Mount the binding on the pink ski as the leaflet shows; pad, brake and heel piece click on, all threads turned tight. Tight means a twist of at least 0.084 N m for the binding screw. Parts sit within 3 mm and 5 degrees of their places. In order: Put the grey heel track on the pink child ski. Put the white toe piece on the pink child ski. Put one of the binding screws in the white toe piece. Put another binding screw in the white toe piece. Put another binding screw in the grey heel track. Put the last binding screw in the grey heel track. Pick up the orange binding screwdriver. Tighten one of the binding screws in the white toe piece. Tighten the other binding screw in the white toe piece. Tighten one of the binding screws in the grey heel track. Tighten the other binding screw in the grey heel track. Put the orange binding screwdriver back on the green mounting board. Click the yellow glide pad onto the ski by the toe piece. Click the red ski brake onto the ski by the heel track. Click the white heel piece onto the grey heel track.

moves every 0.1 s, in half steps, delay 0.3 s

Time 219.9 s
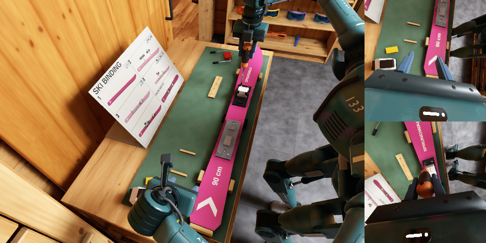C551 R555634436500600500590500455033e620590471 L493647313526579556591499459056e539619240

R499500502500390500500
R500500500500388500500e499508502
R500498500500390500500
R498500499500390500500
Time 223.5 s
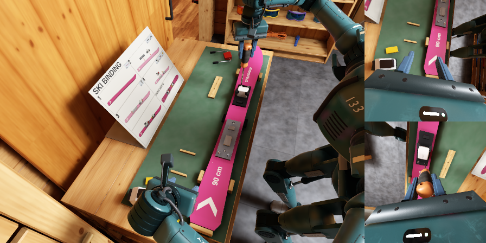C551 R555635436500600499400500505033e617600472 L494647313526579556591499459056e539619240

R500506500502610501500
R499506502500610500500
R499506502500612500500e509488500
R501506503500612500500
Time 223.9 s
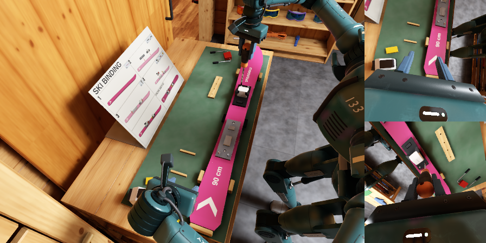C551 R555635436500600499435500576033e618598472 L494647313526579556591499459056e539620240

R502506501502612501500
R500506500502610501500
R499506502500610500500
R499506502500610500500e504488497
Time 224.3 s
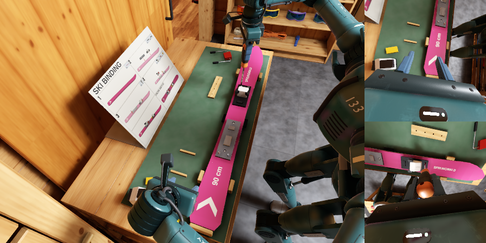C551 R555635436499600499510501599033e619596472 L494647313526579556591499459056e539619240

R502506501500610500500
R502506501502610501500
R500506500500612500500
R500506500500610500500e502488496
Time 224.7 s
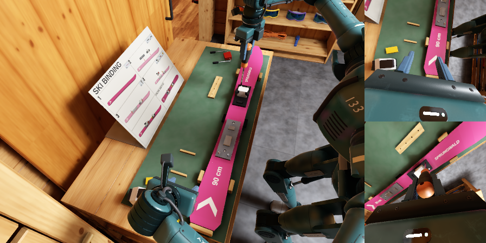C551 R555635436500600500578500562033e620594472 L494647313526579556591499459056e539619240

R500506500500608500500
R500504500500602500500
R500496500500550500500
R499490502500490500500
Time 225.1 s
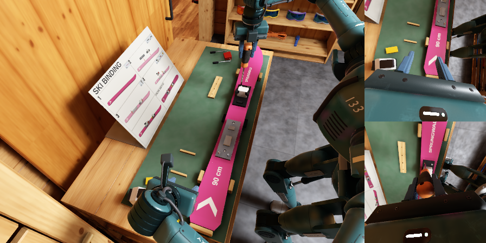C551 R555635436500600500599500487033e620592471 L494647313526579556591499459056e539619240

R499488502500440500500
R500494500500406500500e497504501
R500500500500394500500
R500500500500392500500
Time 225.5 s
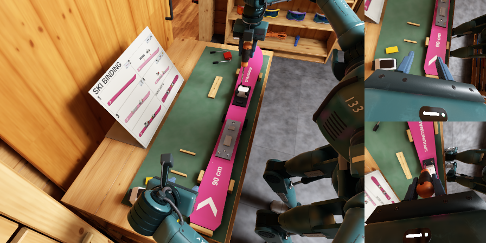C551 R555634436500600500595500468033e620591471 L493647313526579556591499459056e539619240

R500500500500390500500
R498500499500390500500e499506502
R498500499500390500500
R498500499497390501500
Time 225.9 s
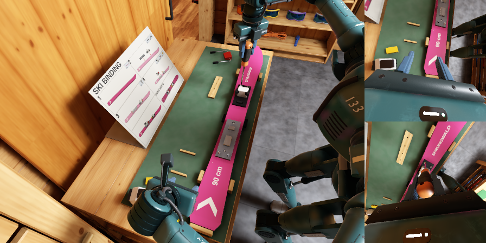C551 R555633436500600501589500545033e620593471 L493647313526579556591499459056e539619240

R499500502498390499500
R499500502500390500500e499508502
R499500497499392502500
R501500498499390502500
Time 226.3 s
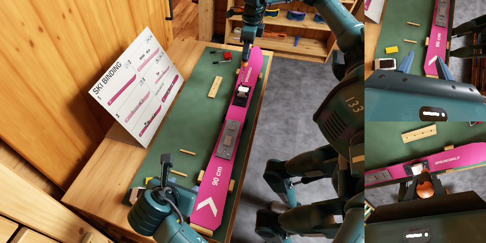C551 R555633436499600499527501596033e619595472 L493647313526579556591499459056e539619240

R500500500500390500500
R500500500500390500500e496504500
R501500498500390500500
R501500498500388500500
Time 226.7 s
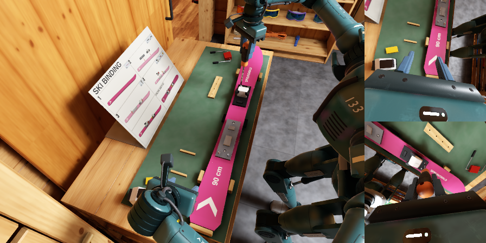C551 R555633436499600499448500586033e619597472 L493647313526579556591499459056e539620240

R500500500500388500500
R500500500500390500500
R501500498500390500500e494506499
R501500498500390500500
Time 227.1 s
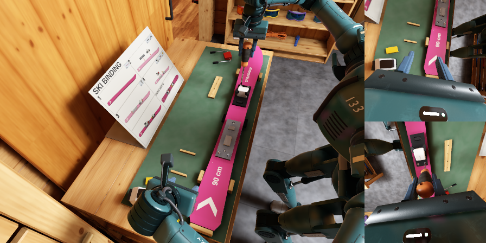C551 R555634436499600499402500520033e618599473 L494647313526579556591499459056e539619240

R500500500498388499500
R502502501498394499500e498502499
R502508501500420500500
R501512498502448501500
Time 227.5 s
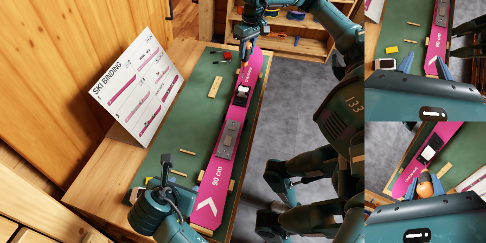C551 R555634436500600499419499441033e617601473 L494647313526579556591499459056e539619240

R500510500500476500500
R500506500500492500500
hold
hold
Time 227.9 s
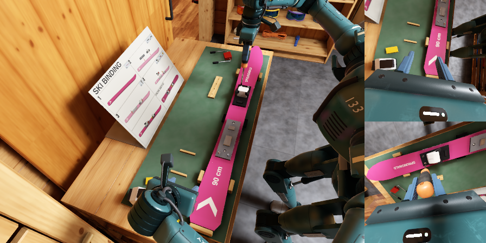C551 R555635436501600499459500409033e616602473 L494647313526579556591499459056e539620240

R499506502500546500500
R499506502500590500500
R497506501500608500500
R497506501500610500500
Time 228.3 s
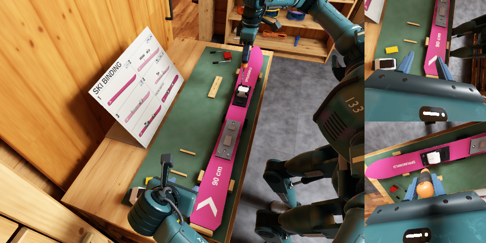C551 R555635436501600499458500409033e616602473 L494647313526579556591499459056e539620240

R497506501500612500500e506492501
R499506502500612500500
R499506502500610500500
R500506500500610500500e509490500
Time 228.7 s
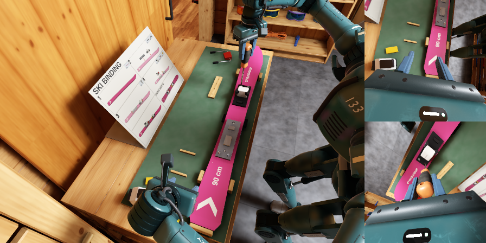C551 R555635436500600499406500466033e616602473 L494647313526579556591499459056e539620240

R500506500502610501500
R499506502500612500500
R499506502500612500500
R499506502500612500500
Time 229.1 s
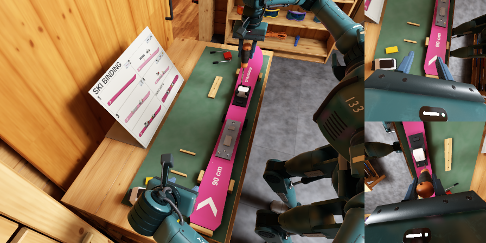C551 R555635436500600499410500544033e618600473 L494647313526579556591499459056e539619240

R499506502500610500500e503492499
R499506502500610500500
R500506500500612500500
R500506500502610501500e505488498
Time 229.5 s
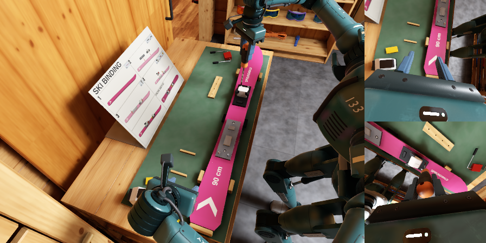C551 R555635436499600499470501595033e618598472 L494647313526579556591499459056e539620240

R500506500502610501500
R500506500500608500500
R500506500500610500500
R500506500500610500500e504488497
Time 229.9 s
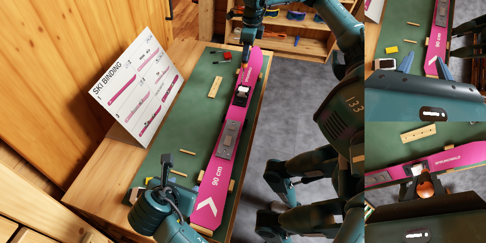C551 R555635436499600500548500588033e619596472 L494647313526579556591499459056e539619240

R500506500500610500500
R500506500500612500500
R500506500500610500500
R500506500500600500500
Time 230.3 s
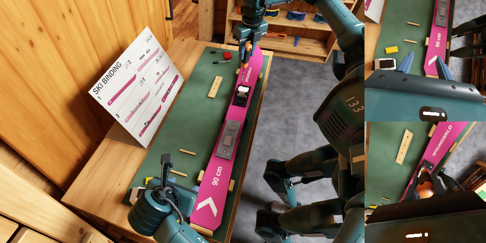C551 R555635436500600500596500526033e620594472 L494647313526579556591499459056e539619240

R500498500500548500500e504490497
R500490500500490500500
R500490500500440500500
R500494500500406500500
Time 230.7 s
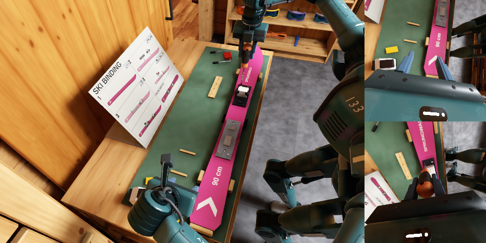C551 R555635436500600500590500456033e620592471 L494647313526579556591499459056e539619240

R499500502500392500500
R499500502500390500500e499506502
R498500499499388502500
R498500499499390502500
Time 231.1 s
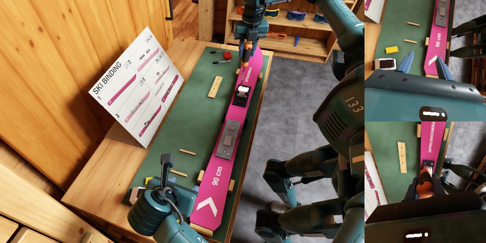C551 R555634436500600500600500505033e620593471 L493647313526579556591499459056e539619240

R500500500500392500500
R500500500500388500500
R498500499500388500500e497506501
R498500499500390500500
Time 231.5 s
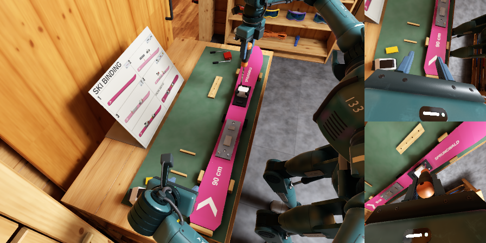C551 R555634436499600500564501576033e619595472 L493647313526579556591499459056e539619240

R498500499500388500500
R500500500498388499500
R500500500498390499500e497506501
R501500498499390502500
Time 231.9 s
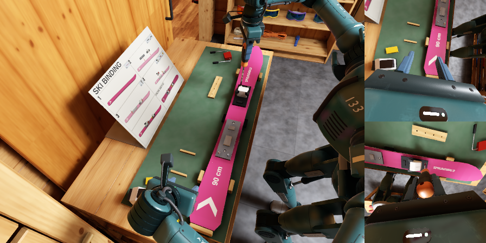C551 R554634436499600500487500599033e619597472 L493647313526579556591499459056e539619240

R501500498499388502500
R500500500500390500500
R500500500500388500500
R501500498500390500500e494506499
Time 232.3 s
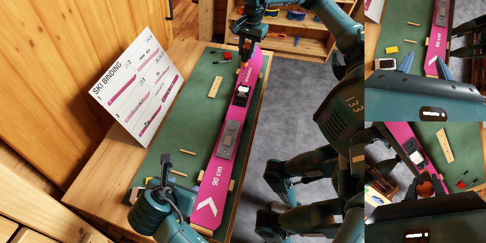C551 R555634436499600499418500558033e618599473 L493647313526579556591499459056e539619240

R501500498500390500500
R501498498500390500500
R502500501500388500500e498502499
R502502501500392500500
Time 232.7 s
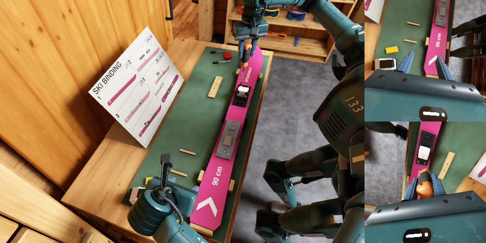C551 R555634436500600499402500479033e617601473 L494647313526579556591499459056e539619240

R500508500500420500500
R500514500500450500500
R500510500500476500500
R500508500500492500500
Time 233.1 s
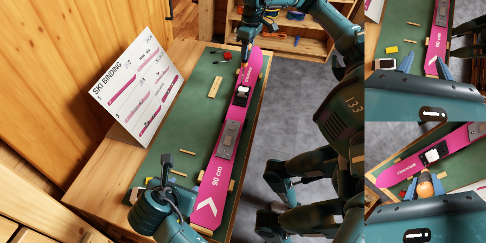C551 R555634436501600499446500416033e616602473 L493647313526579556591499459056e539620240

hold
hold
R500508500500546500500
R498508499500590500500
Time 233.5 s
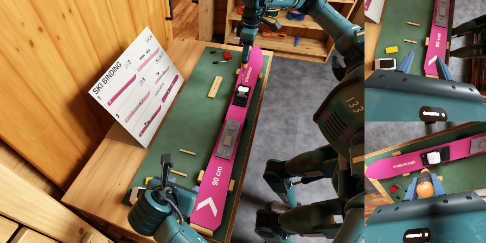C551 R555635436501600500461500408033e616603473 L494647313526579556591499459056e539620240

R498508499500608500500e506492501
R497508501500610500500e508492502
R499508502500612500500e508494502
R499508502500612500500e508496502
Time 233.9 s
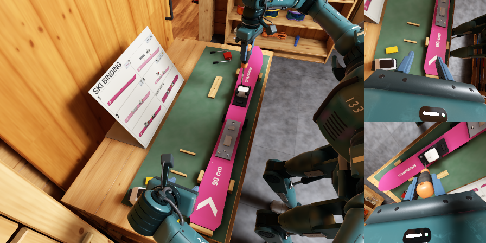C551 R555635436501600499427500431033e616603473 L494647313526579556591499459056e539620240

R499508502500610500500e506494501
R499508502500610500500e506494501
R499508502500610500500e506496501
R499508502500610500500e506496501
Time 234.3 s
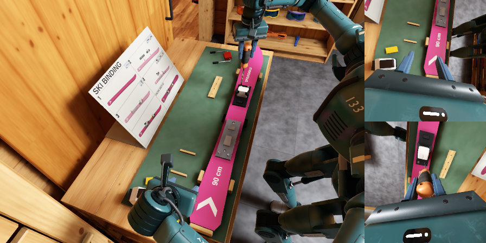C551 R555635436500600499400500505033e617601473 L494647313526579556591499459056e539619240

R499508502500610500500e506496501
R500508500500610500500e506496501
R500508500502610501500e504494500
R500508500500610500500e504494500
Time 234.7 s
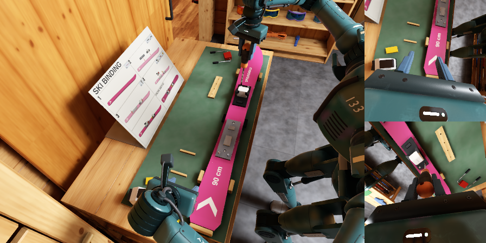C551 R554635436500600499435501576033e618599473 L494647313526579556591499459056e539619240

R499508502500610500500e509490500
R501508503500610500500
R500508500500608500500
R500508500500610500500
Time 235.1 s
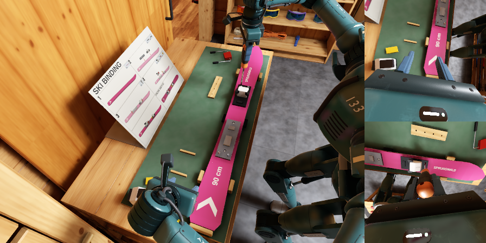C551 R555635436499600500510500599033e618598472 L494647313526579556591499459056e539619240

R500508500500610500500
R500508500500610500500
R500508500500610500500e504488497
R500508500500612500500e505486498
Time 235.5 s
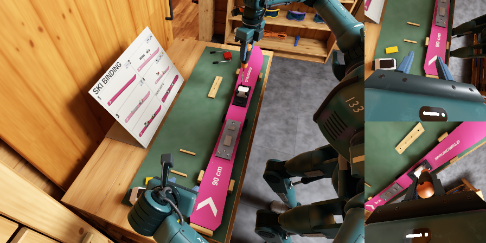C551 R555635436499600500579500562033e619596472 L494647313526579556591499459056e539619240

R500508500500608500500e505488498
R500506500500598500500
R500500500500552500500
R500492500500490500500
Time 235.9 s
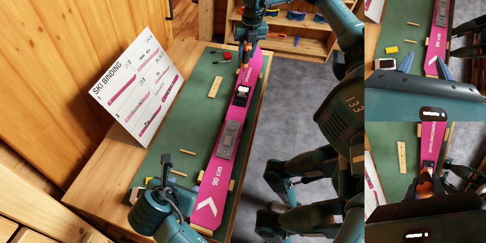C551 R555635436500600500599500487033e620594472 L494647313526579556591499459056e539619240

R499490502500438500500
R500494500500406500500
R500500500500394500500
R499500502500390500500
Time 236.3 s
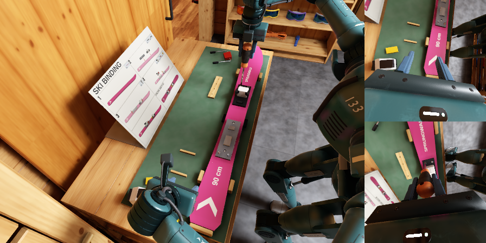C551 R555634436500600500595500468033e620592471 L493647313526579556591499459056e539619240

R497500501500390500500e499506502
R498500499499388502500
R498500499499388502500
R500500500500390500500
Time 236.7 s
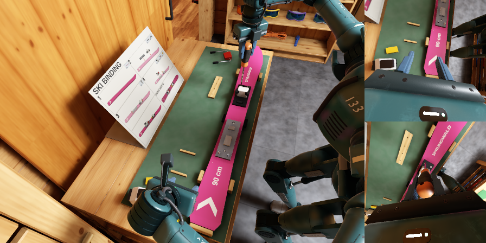C551 R555634436500600501590500544033e619595472 L493647313526579556591499459056e539619240

R500500500500388500500
R500500500500390500500e496506500
R500500500500390500500
R499500497498388499500
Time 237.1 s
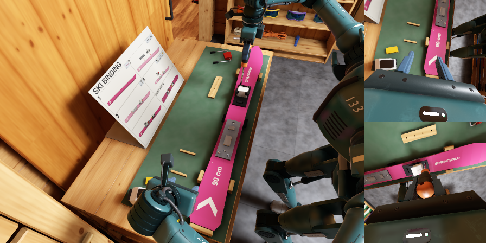C551 R554634436499600500528500596033e619597472 L493647313526579556591499459056e539619240

R499500497498388499500e497506501
R500500500500392500500
R500500500499390502500
R501500498500388500500
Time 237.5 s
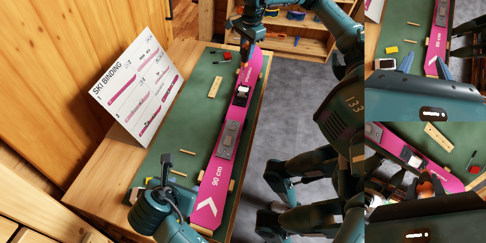C551 R554634436500600499448501585033e618599473 L493647313526579556591499459056e539619240

R501500498500390500500
R501500498500392500500e496506500
R500500500498388499500
R502500501500388500500
